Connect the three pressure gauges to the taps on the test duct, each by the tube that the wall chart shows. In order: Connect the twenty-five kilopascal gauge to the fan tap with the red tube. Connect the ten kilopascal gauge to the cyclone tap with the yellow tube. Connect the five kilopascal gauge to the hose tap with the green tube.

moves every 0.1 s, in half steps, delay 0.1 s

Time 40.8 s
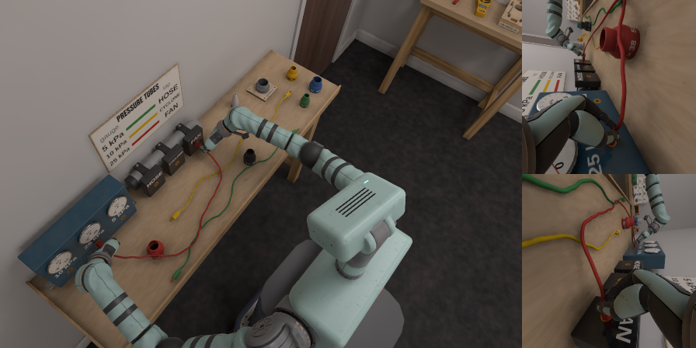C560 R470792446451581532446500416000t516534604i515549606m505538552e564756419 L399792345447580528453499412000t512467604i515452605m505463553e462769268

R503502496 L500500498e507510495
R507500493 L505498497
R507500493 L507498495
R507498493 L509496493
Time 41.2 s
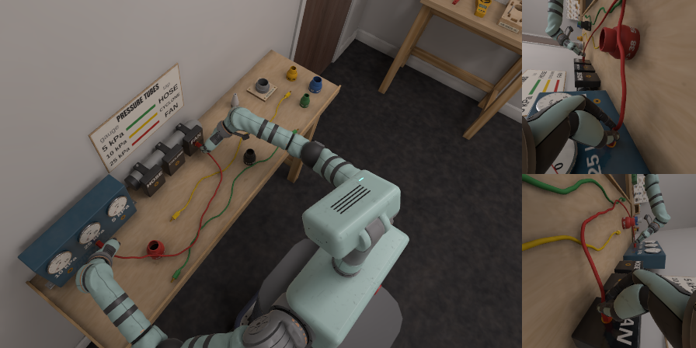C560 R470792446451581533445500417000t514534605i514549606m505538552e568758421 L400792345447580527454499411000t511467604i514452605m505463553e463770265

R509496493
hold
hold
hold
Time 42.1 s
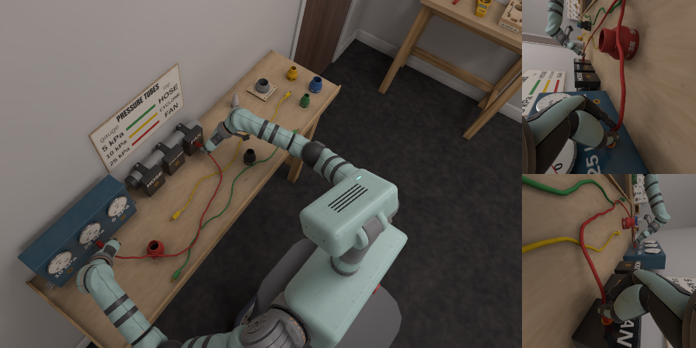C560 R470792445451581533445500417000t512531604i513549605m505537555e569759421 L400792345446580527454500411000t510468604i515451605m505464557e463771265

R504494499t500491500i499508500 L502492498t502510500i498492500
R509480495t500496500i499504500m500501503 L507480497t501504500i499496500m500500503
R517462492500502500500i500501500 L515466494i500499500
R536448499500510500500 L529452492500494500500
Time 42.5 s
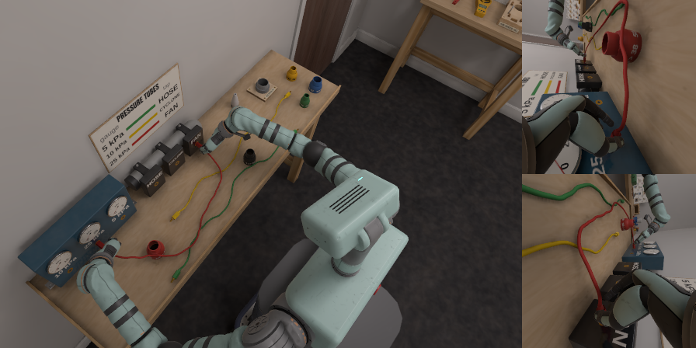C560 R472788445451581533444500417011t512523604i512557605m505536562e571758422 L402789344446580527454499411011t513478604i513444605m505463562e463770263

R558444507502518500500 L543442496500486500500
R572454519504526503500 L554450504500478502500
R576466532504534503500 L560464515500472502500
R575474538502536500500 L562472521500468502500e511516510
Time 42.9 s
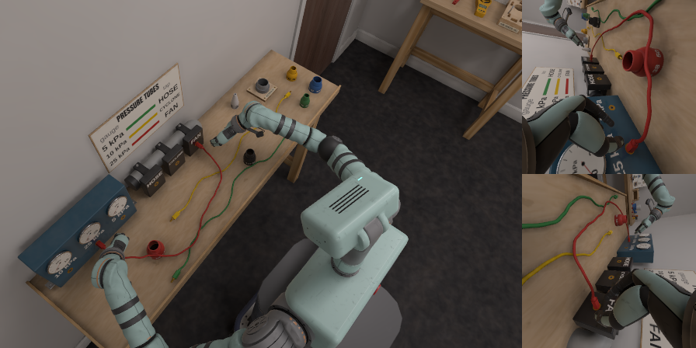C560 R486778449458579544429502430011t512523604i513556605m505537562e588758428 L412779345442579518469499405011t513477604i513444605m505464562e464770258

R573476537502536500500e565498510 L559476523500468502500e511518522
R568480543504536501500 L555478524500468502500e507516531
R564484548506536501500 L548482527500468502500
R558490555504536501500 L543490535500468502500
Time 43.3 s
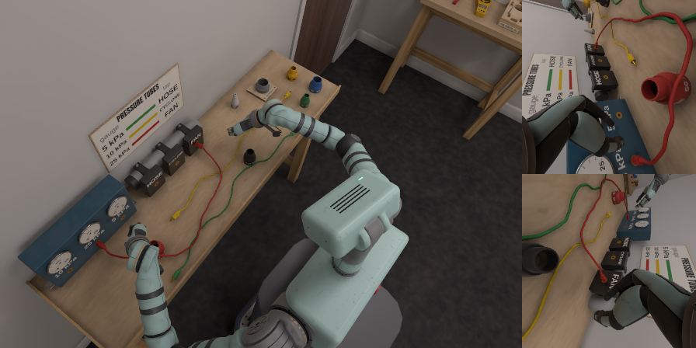C560 R500775457470578555414503449011t512523604i513556605m505537562e599757429 L423775349438578504490498401011t513477604i513444605m505464562e465772262

R554496561504536501500 L538494540500466502500
R549500564504538501500 L536498542500466502500
R549500566506538501500 L534500544500468502500
R547502564506536501500 L532500545500468502500
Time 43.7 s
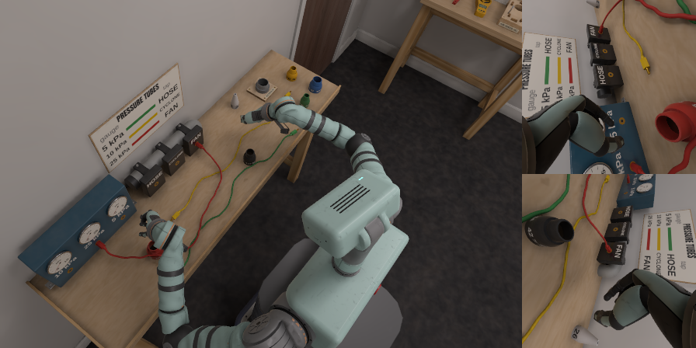C560 R512775471486576563403503475011t512523604i513556605m505537562e607756429 L431774357437577488516498401011t513477604i513444605m505464562e468776276

R547500564504536501500 L532500545499468504500
R549500564504538499500 L532502543499468504500
R547500564506538499500e496508497 L532502543500468502500
R545500565506536501500e490508497 L530500543500468502500
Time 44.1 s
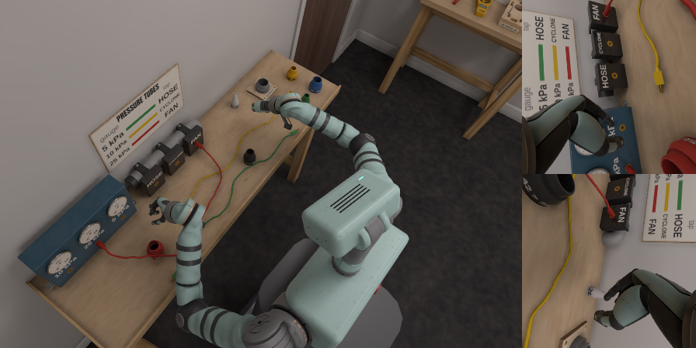C560 R524775486505574567400503503011t512523604i513556605m505537562e610756429 L438775367441576472540498408011t513477604i513444605m505464562e474778293

R547500566506536501500 L530500543499468504500
R547500564506538501500 L530504543499468504500
R549506564506538501500 L532510541500468502500
R551518564506536501500 L537518540502468502500
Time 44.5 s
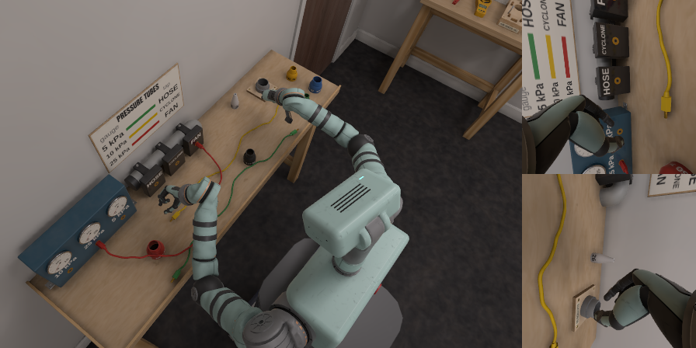C560 R537777503525572565406501534011t512523604i513556605m505537562e609757429 L446777378449574456564498423011t513477604i513444605m505464562e487775313

R554530561504534499500 L537526538501472504500e535480552
R551534552504528499500 L534532531499476504500e520478539
R542532541504522501500 L531536525500480502500e514478530
R530526527502516500500 L524530516500486500500e509482524
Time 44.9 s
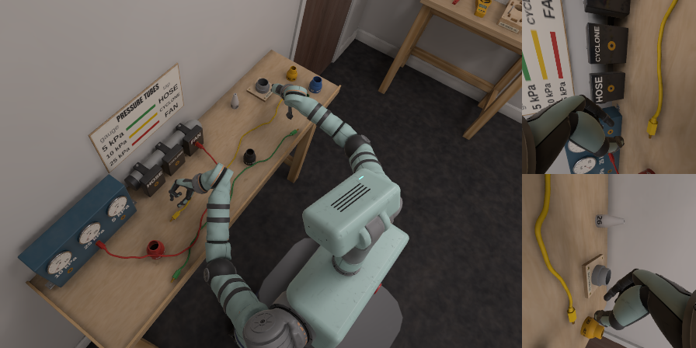C560 R547784515537570560415501552011t512523604i513556605m505537562e607758429 L453783385456573447577500436011t513477604i513444605m505464562e492772321

R520518515502510500500 L517518509502490500500e504484517
R511508506502506500500 L508508503
hold
hold
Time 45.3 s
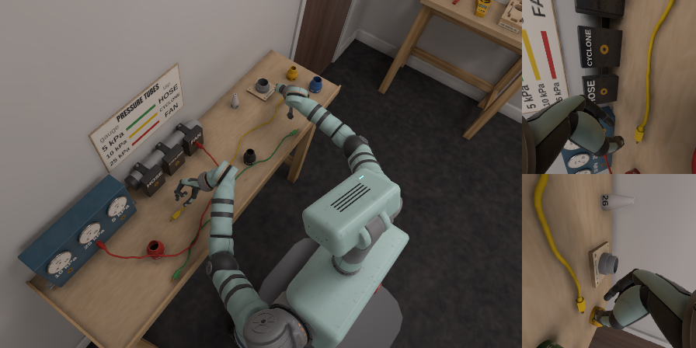C560 R552788518541570558419500558011t512523604i513556605m505537562e605758428 L456787387459573445581501441011t513477604i513444605m505464562e494770324

hold
hold
hold
R499494496 L501498496
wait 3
R500506502 L497508495
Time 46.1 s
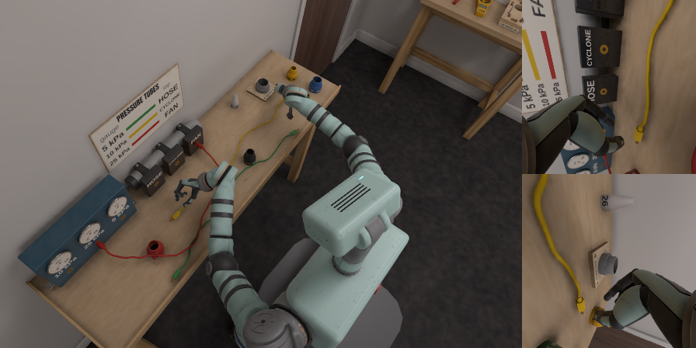C560 R551788518541570558419500558011t512523604i513556605m505537562e605758428 L456787387459573445581500441011t513477604i513444605m505464562e494770324

R499518508500500498500 L493520493500498498500e486496496
R498530512 L489532490e481496493
R498538512 L488540488500498500500e485500492
R499536510 L490540488e491502493
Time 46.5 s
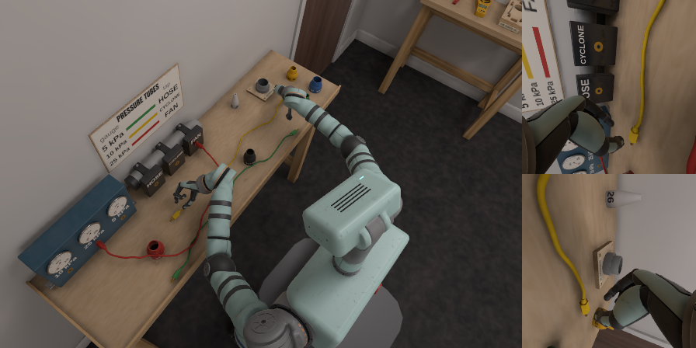C560 R551794521542570558419501558011t512523604i513556605m505537562e601759428 L454793386460573445581500442011t513477604i513444605m505464562e491770322

R501532504 L495534491e495502495
R504524501 L499524492
R504516499 L499516494
L499508496
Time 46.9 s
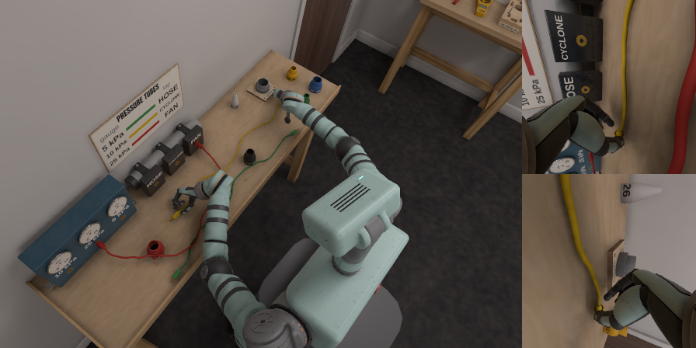C560 R551801523542570558419500558011t512523604i513556605m505537562e598760428 L453801385460573444581500442011t513477604i513444605m505464562e490771320

hold
hold
Rt500503500i500497500 L501496496t500496499i500504499
R500496498t500505500i500495500 Lt501491498i501508498m500500497
Ri500495500 Lt500490498i501509498
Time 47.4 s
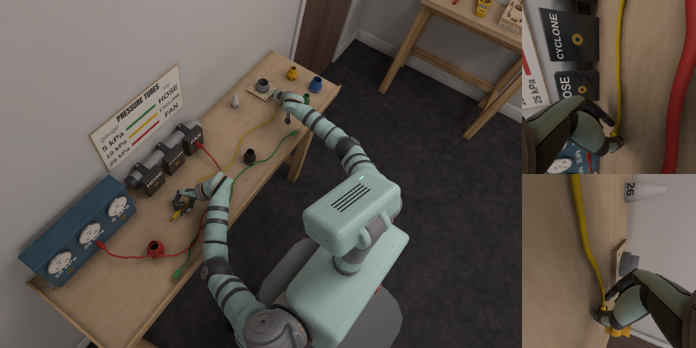C560 R551802523542570558419500558009t512524604i513555605m505537562e598760428 L453802384460573445581500442008t513475603i513446605m505464562e490771320

Rt500504500i500495500 Lt500491498i501509498m500500497
Rt500504500i501494500 Lt499506502i499495502m500500502
Rt500504500i501494500 Lt500498500i500503500m500500502
Rt500504500i501494500 Lt501489497i502511496m500500499
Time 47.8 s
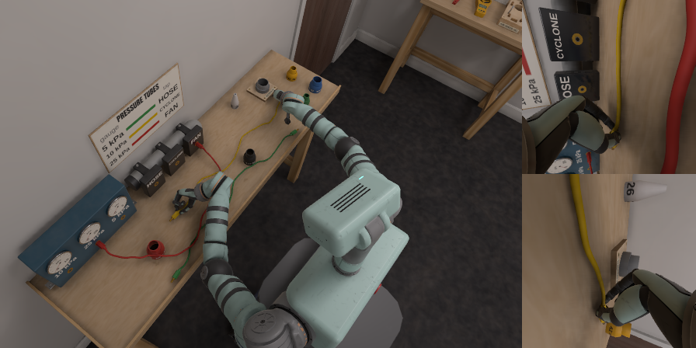C560 R551802523542570558419500558002t513528604i513550606m505537562e598760428 L453802384460573445581500442001t513470603i514451604m505464559e490771320

Rt501502499i501495498 Lt502481493i503518492
Rt501510496i502488495m500500499 Li503516493m500500497
Rt502516494i503484493m500500497 Lt502483493m500500497
Rt501511497i502489496 Li503516493
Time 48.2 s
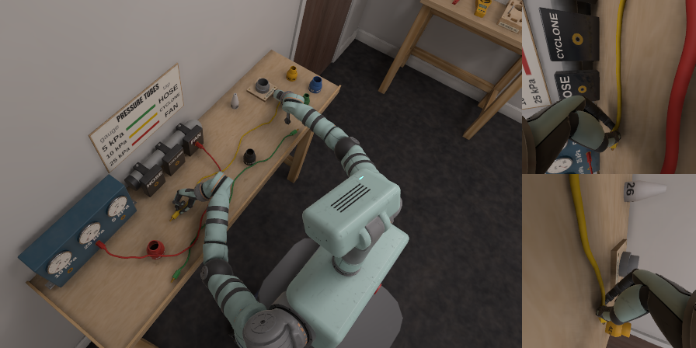C560 R551802523542570558419500558000t513529604i514546606m505537562e598760428 L453802384460573445581500442000t513468603i514453604m505464559e490771320

Rt501511497m500500497 Lm500500497
Rt501513496i501486495m500500497
Rt501515494i502484493
Rt502518493i503482492m500500497 Lt502488496i502512496m500499498
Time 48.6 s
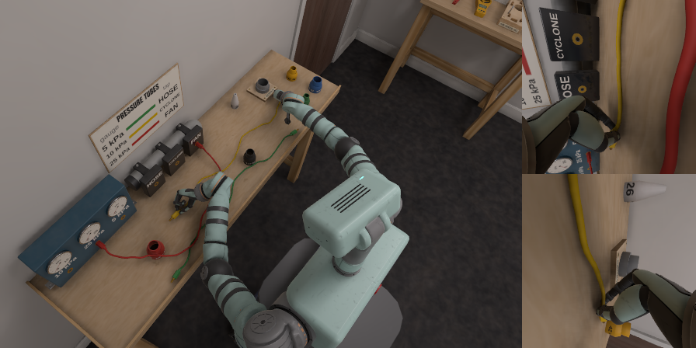C560 R551801523542570558419500558000t513530604i514546606m505537558e598760428 L453802384460573445581500442000t512468603i514453604m505463555e490771320

R501490496t502521491i503479490 L500490498t502494498i501506498
R501478496500498500500t503520492i504481491m500500498 L501478496500502500500m500499498
R501460496502496500500t501513496i502487495m500500498 L503460496500504502500t501493498i501507498
R501438494502494498500t501510497i502490496m500500498 L503440496497506504500
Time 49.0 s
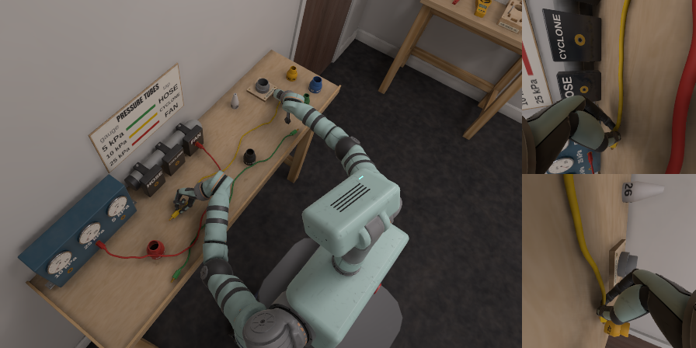C560 R551800523542570558418501558000t512530604i514546605m505537555e599760428 L453800385460573445581500441000t513469603i514452604m505462553e490771320

R501422492504492499500m500501498 L504424499497508504500
R500410490504486499500i502489496 L506412501495512505500t501490497i501509497
R498404488506482499500t501512496i502488495 L510406503493518507500t502488496i502512495e488478512
R498402486507480497500t501514495i502486494 L512404504493520507500t502486495i503514494e486474514
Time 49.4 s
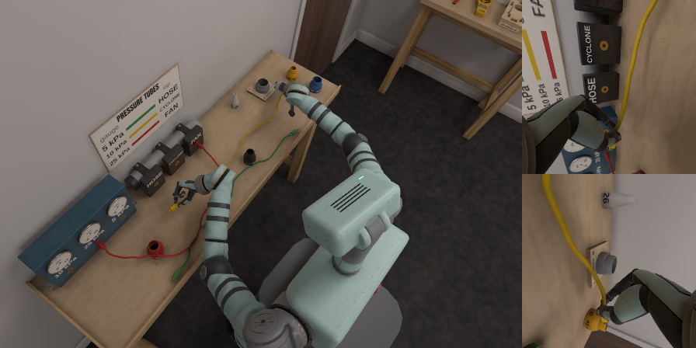C560 R551785522538568563414500552000t512530605i514546606m505538553e605756430 L453784385454571446577501436000t513469604i514453605m505462552e490770321

R500404486507478497500t502516494i503484493 L512406502493522507500t502485495e486476512
R504410486509476497500t502518493i503482492 L510412498491524509500i502514494e485478508
R508422489509476497500t503520492i504480491 L511424494491524509500e485482504
R507436491507478497500t503522491i505478490 L511440492493520509500t500491497i499509497e486486500
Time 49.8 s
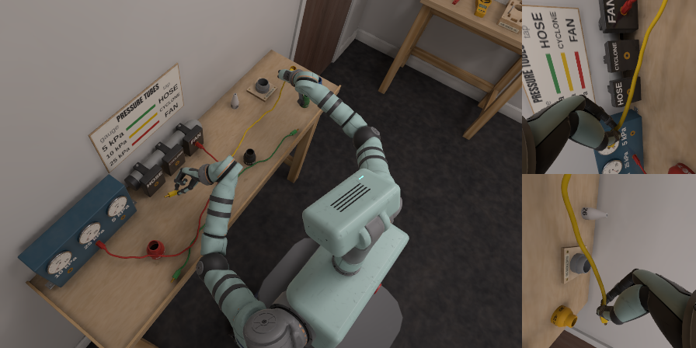C560 R551762519527562573406500535000t513530604i514546606m505538553e615746432 L456762386440564452563501422000t513468604i515453605m505462552e486765323

R507452491507482497500 L507456491495516507500t500492497i500508497
R507466493504486499500t502520492i504480491 L505468493495512505500
R505476495502492498500t502515495i503485494 L503478494497508504500
Rt501511497i502489496
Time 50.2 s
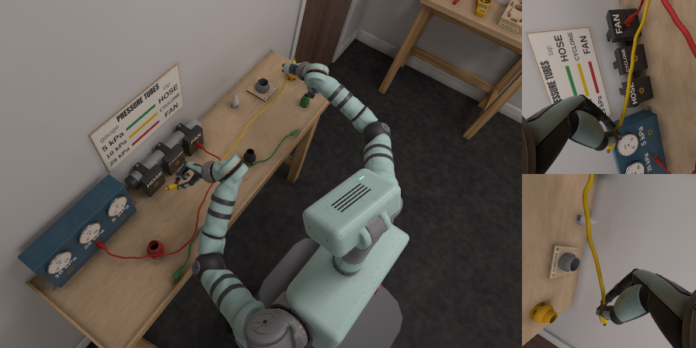C560 R552754519519559578403500523000t513530604i514545606m505538553e619742432 L457754385432559457554500416000t513469604i513452605m505462552e484764323

R500494498
hold
hold
hold
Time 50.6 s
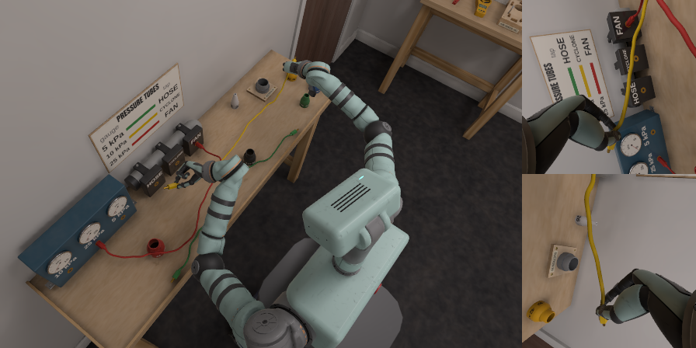C560 R552753519519559579403501522000t513530605i514546606m505538553e619742432 L457753385431559458552500415000t513469604i513452605m505462552e484763323

R489494468500496500500 L488494472500502498500
R474492442500494500500 L476492446500506498500
R465488424500494500500t500513496i502487495 L470492429500506500500
R460488415500492500500t501515495i503485494 L465492422498506500500e470522445
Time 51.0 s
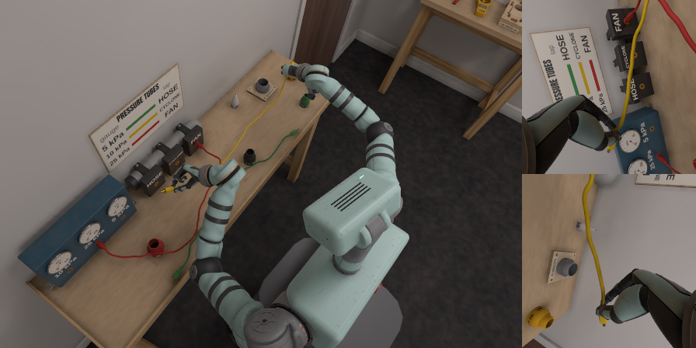C560 R549753513517559579402501520000t513530605i514546606m505538553e621742432 L454752380430559459551500414000t513469604i513452605m505462552e481766319

R457490409500492500500t501517494i503483493 L462492417498508498500e465520438
R454492404498490500500t501519492i502480491 L458492413498508498500e466520432
R452492402498490500500t502521491i500479490 L457492409498508500500e467518426
R452490402498490498500t503523490i503476488 L459490409498508500500t501490496i502511496e467510420
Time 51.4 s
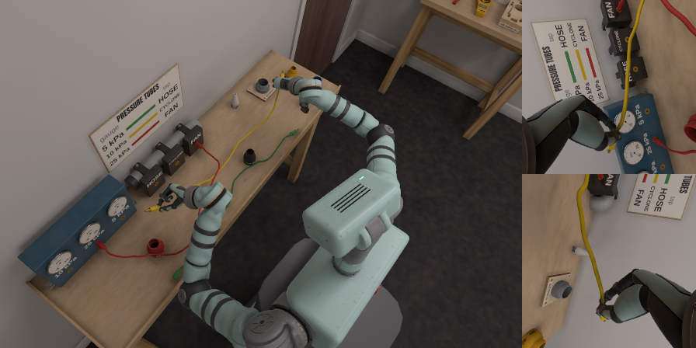C560 R538751491511559580401501513000t512531605i515546606m505538553e621745431 L444751360428560464544499410000t513469604i513452605m505462552e472772300

R452490400498488498500 L461490411498510498500t501487495i502513495
R451490398500488500500 L461492411498510498500t501490496i502511496
R450492400500488500500 L460492413498510500500t500492497i501508497
R450492402500486498500 L460492415498512500500
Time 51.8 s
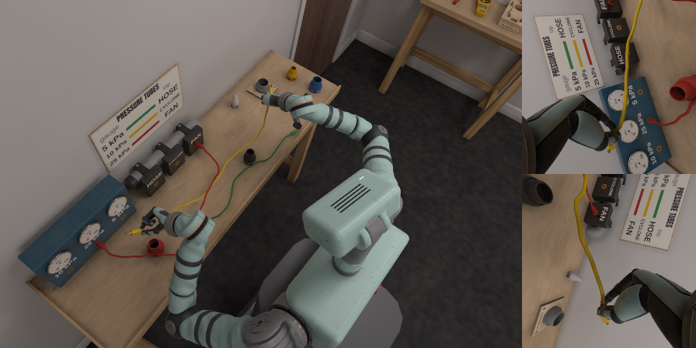C560 R527750470505559581400502505000t511531605i514546606m505538553e615747432 L435750341426560469537498407000t513469604i513452605m505462552e466773281

R450494402500486498500 L460494415498512500500
R452494402500486500500 L460494417498512500500
R452494402500484500500 L462494419500514498500
R450494403498482498500 L463496422500516498500
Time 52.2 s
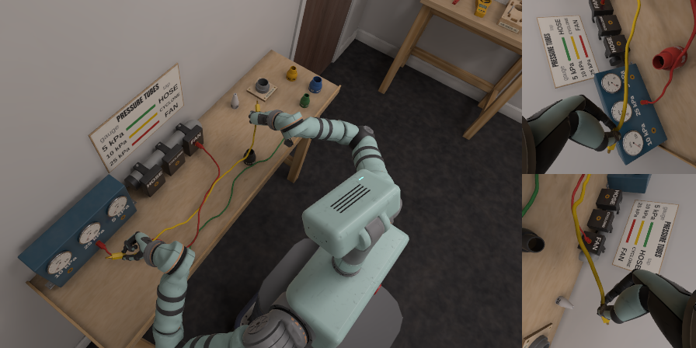C560 R515749449497558581400503494000t511531605i514546606m505538553e602750432 L426749324424560476527496404000t513469604i513452605m505462552e465770257

R449496405500480498500t503520491i504479490 L465496426498518500500
R449500407500476500500t503518493i504481492 L464500430498520502500
R445504411500472500500t502512496i502487495 L463504436498524502500
R442508416500470500500t503514495i503485494 L466508444498528500500e533508456
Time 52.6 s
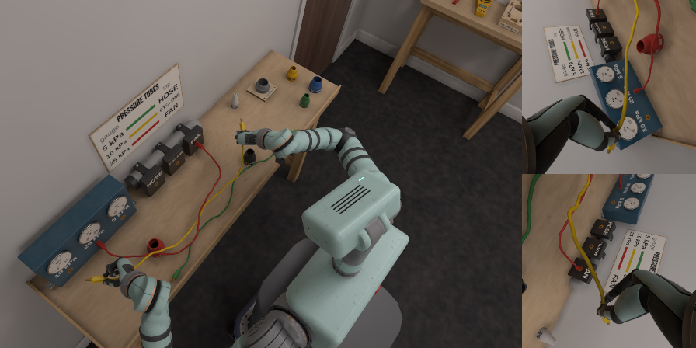C560 R502749428484558580403504478000t511531605i513546606m505538553e588752430 L417749308421560488512495401000t513469604i513452605m505462552e471769239

R440518428498466500500t503517494i503482493 L463514460500532498500e526512476
R440526444496464499500t503519493i503480491 L463522476501536496500e514510490
R437534464492462499500t502521491i501478489 L462532494499536494500
R436544482490462499500t503523490i503476488 L460540510499534492500t501491497i502510497
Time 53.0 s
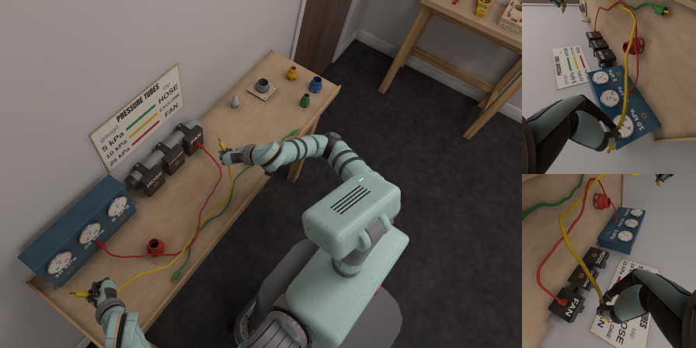C560 R488754414466559573411505454000t512531605i515545606m505538553e579755427 L408754301422563508486496401000t513469604i513452605m505462552e474771236

R437552499488464496500 L458548524498534488500t500492498i501509497
R440560511485466494500 L458556534496534483500t501491497
R442564520483468491500 L460564540495530481500t501488496i502512495e463490555
R448568521483470489500 L461570543495528481500t501486495i503514494
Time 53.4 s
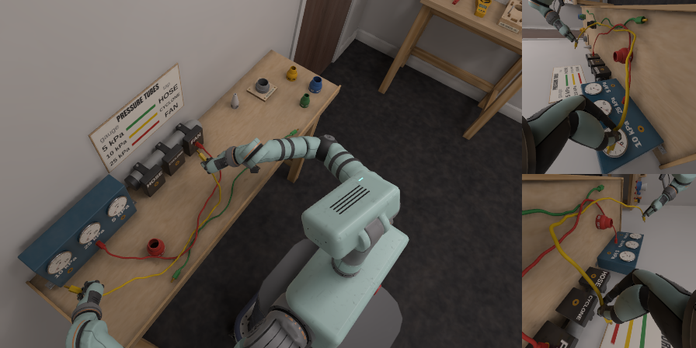C560 R474765412453566558424503435000t511531605i514545606m505538553e577756426 L400765307432570524464497407000t513469604i513452605m505462552e470769241

R457568520485476490500e470508483 L468570540494524483500t501484494i503516493
R467566517487482492500e471514479 L475566531492516485500t502482493i503517492
R480558511491488495500 L485560522494510489500t501481492i502519491
R491550509494494497500 L492550513497506495500
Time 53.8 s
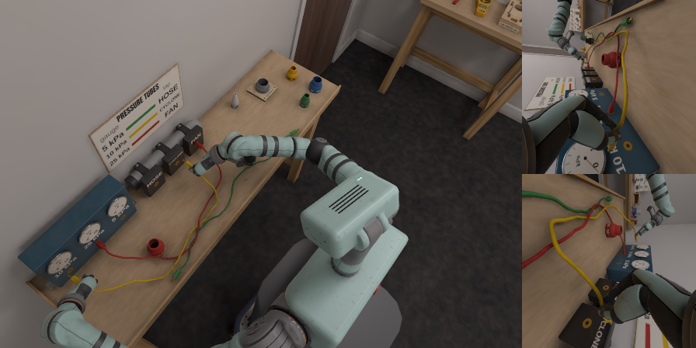C560 R463783416449576540439500421000t511531605i514545606m505538553e570758422 L392783316449580532447500416000t513468604i513453605m505462552e462767256

R497540506498496498500t504520492i504480491 L497538508498504498500
R500528502t503514495i503486494 L499528504t501484494i502517493
R500514500500500500500t502512496i502488495 L502512502t500490497i500511496
R502502500 Lt500492498i500509497
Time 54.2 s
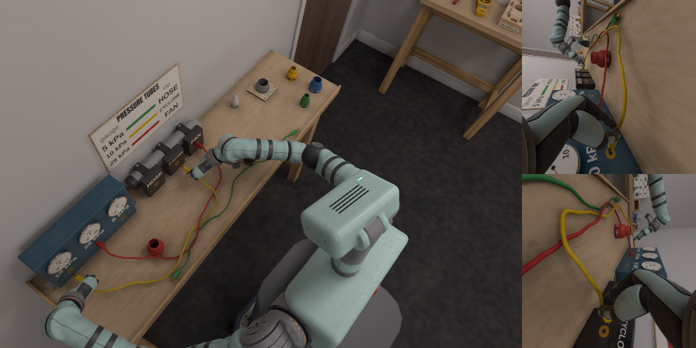C560 R461791417449578537441500419000t512531605i516546606m505538553e568760420 L390792317452581533444500417000t513468604i514453605m505462552e462768259

L504496501t501491497
Li502510497
hold
hold
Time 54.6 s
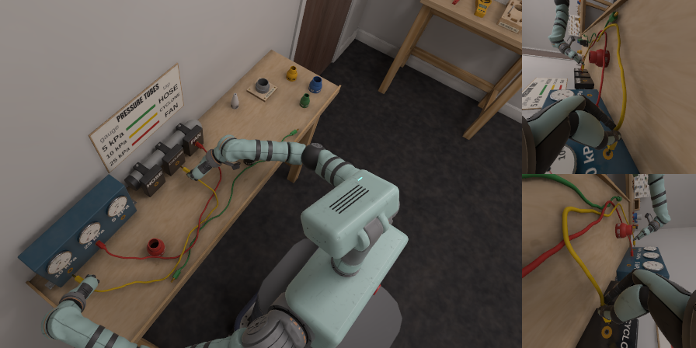C560 R461792417449578537441500419000t511531605i513546606m505538553e568760420 L390792318451581532444500417000t513469604i514452606m505462552e463768259

R504498503 Lt501489497i502511496
R506498503 L506494501t501489496i502512495
Lt500488496i501512495
Lt501488496i501513495
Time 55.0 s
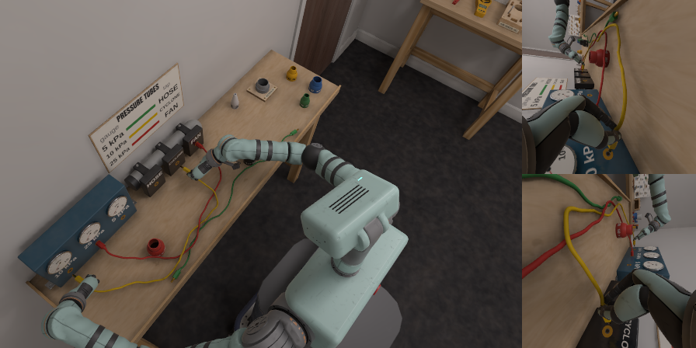C560 R461792417449578537441500419000t511531605i513546606m505538553e569760420 L391792318451581532444500417000t513469604i515453606m505462552e463768259

Lt501487495
L502496500
Li502514495
Lt501487495
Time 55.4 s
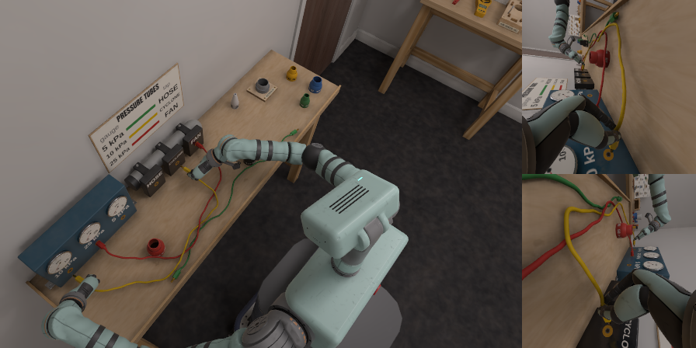C560 R461792417449578537441500419000t511531605i513546606m505538553e569760420 L391792318451581532444500417000t513468604i513453605m505462552e463768259

R502496502498502498500 L502496502500502500500
R497496504495506493500 L499494504500508500500t501489497i502510496
R493496507493508491500 L495494505500510500500
R489496508493508491500 L491496507500510500500
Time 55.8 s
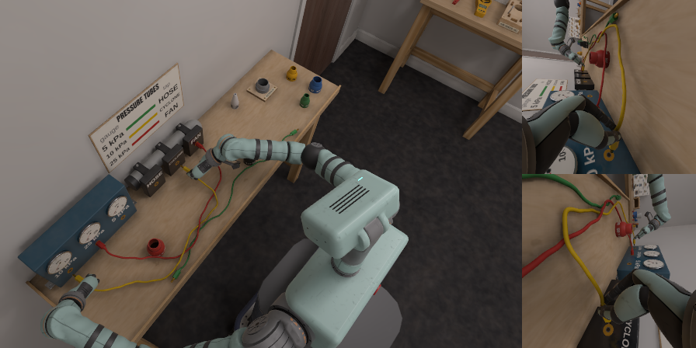C560 R461792418453580536439500421000t511531605i513546606m505538553e566758419 L390792318453581534441500419000t513469605i513453606m505462552e461766261

R489496508493506493500 L491494507500508500500i502511496
R491496509497502495500 L493494507
R495496507 L497496506
R495496505 L497496506500500502500
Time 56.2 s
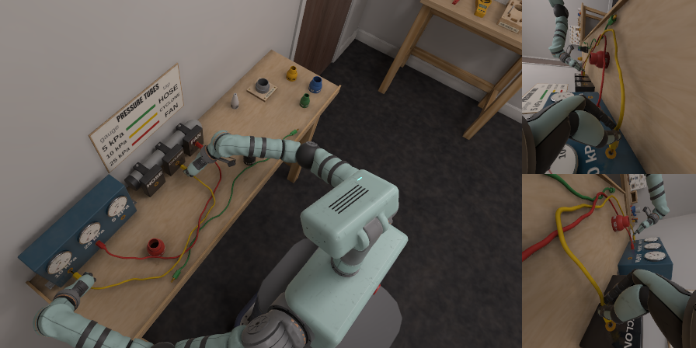C560 R458792420458584535436500423000t511531605i513546606m505538553e563757418 L388792320455581536438500422000t513468605i514452606m505462552e459764263

R495496505 L495496505
R495496505 L495496505
R495496505 L495496505
R495498505 L495494505t500489496i502513496
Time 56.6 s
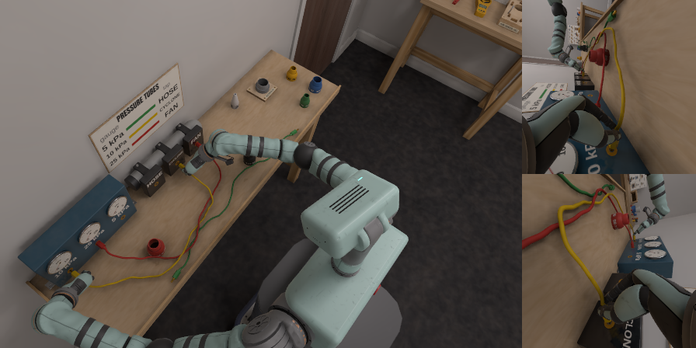C560 R457792421458584535436500423000t511531605i513546606m505538553e561756417 L386792321454581536438500422000t514468605i514452606m505462552e458763265

Rt503514495i503485494 L497496506t500487495i502515494
R497498504t502516494i503483493 L497498506t500484494i502517493
Rt503518493i503481492 Lt500482493i503519492
R500498502t502520492i502479490 Lt500480491i504521490
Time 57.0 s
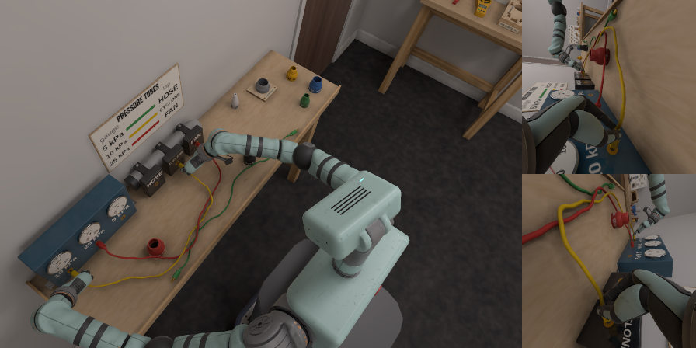C560 R456792421458584535436500423000t513531605i516546606m505538553e559755417 L386792321454581536438500422000t515467605i513453606m505462552e457761267

Rt502522491i503477489 Lt500478490i504523489
Rt503523490i505476488
R497498506i505476489 L495498505i504523489
R493498509 L493498507
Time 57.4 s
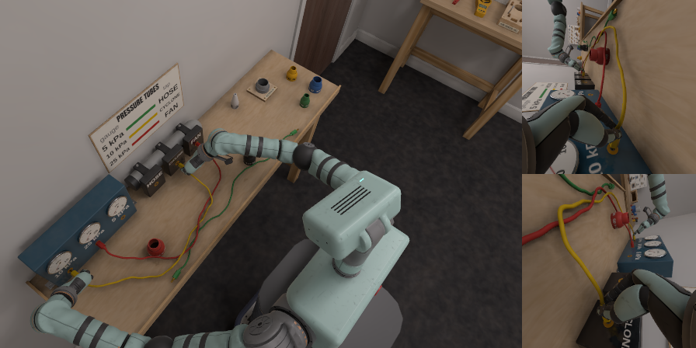C560 R456792421458584535436500423000t512531605i514545606m505538553e559755417 L386792321454581536438500422000t515467604i514453606m505462552e457761267

R490500513 L489500508
R490500513 L487498508
R490500515 L486498510
R485502516 L482502511
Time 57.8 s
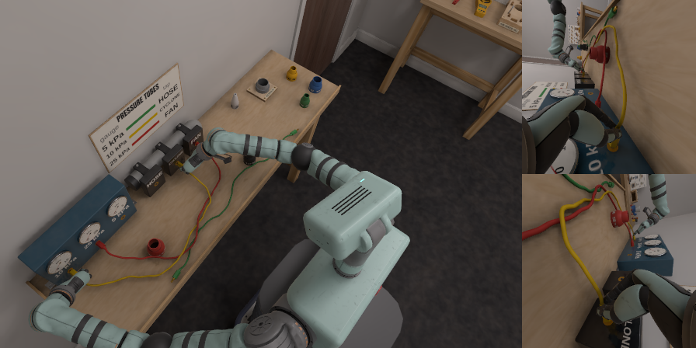C560 R455792422458584535437500423000t512530605i514545606m505538553e557755416 L384791322454581536437500422000t516467604i514453606m505462552e456759269

R483504518 L480502511
R483504520 L480502513
R483504520 L482504513
L484504510
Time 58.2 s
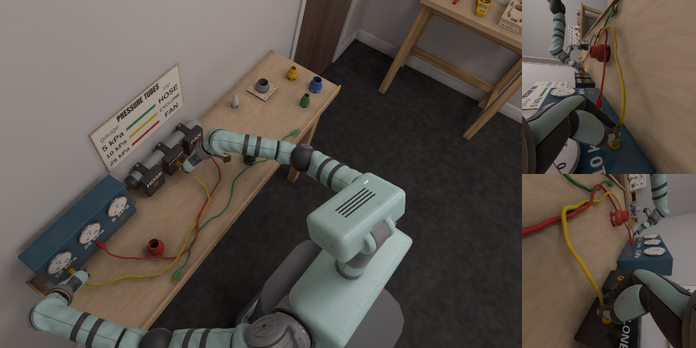C560 R454792423458584534437500423000t513530605i514545606m505538553e555754414 L383791323455581537437500422000t516466604i514452606m505462552e454756272

hold
R487504516
hold
hold
R494502511 L491504507
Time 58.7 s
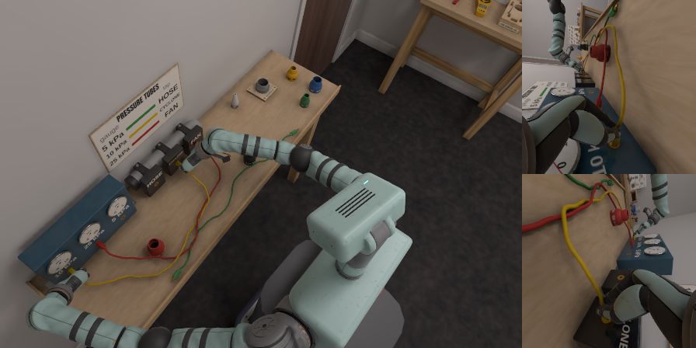C560 R454792423458584534437500422000t513530605i514545606m505538553e555754414 L383791323455581537437500422000t516466604i514452606m505462552e454756272

R499502506 L497504504
R504500503 L504502501
R508500499 L508502499
R510498498 L510500498
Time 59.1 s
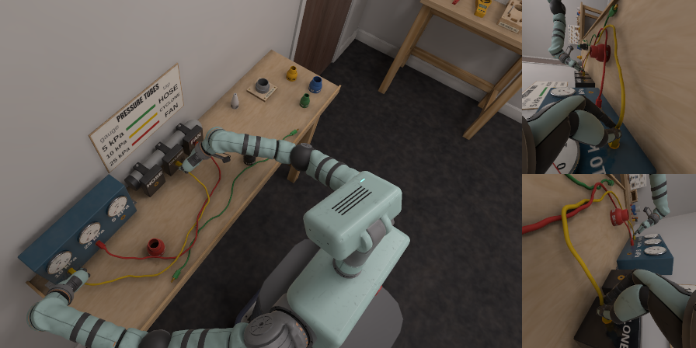C560 R454792423458584535437500423000t512530605i514545606m505538553e557754415 L383791323454581536437500422000t515466604i514452606m505462552e455759270

R511496496 L510498498
hold
hold
hold
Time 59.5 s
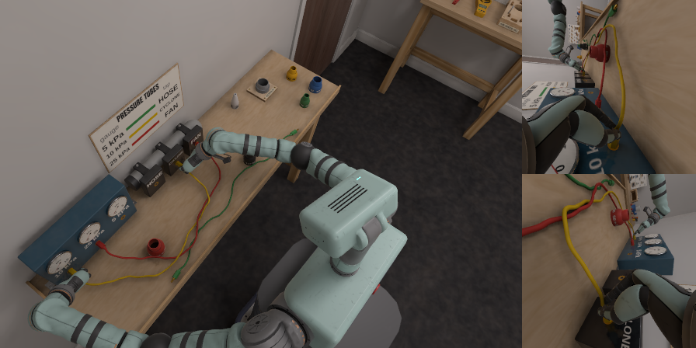C560 R454792423458584535436500423000t511531605i514545606m505538553e559755417 L384792323454581536438500422000t514467604i513453606m505462552e456761268

R506496499t504517494i503484493m500499502 L506498499t501486494i503516493m500500502
Rt503503498i501499498m500500505 Lt500500498i501503497m500501506
Rt502494500i499509499m500498507 L506498499t499509500i500493499m500500506
R504496499t502492500i499510499m500500505 L504496501t499510500i499491500m500501507
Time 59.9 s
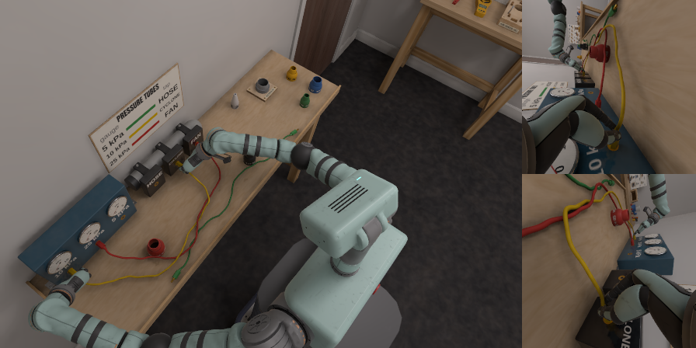C560 R454792423458584535436500423000t511530604i514547606m505537556e559755416 L384792323454581536438500422000t513469604i513452605m505463556e457761268

R504492499t502492500i499510499 L504492499t499510500i499491500
R509476495t501496500i500505500m500500502 L509478495t500504500i499496500
R518458489502500502500t500499500i500501500m500500502 L518460491m500500502
R534440479507500509500 L531442480505500507500i500501500
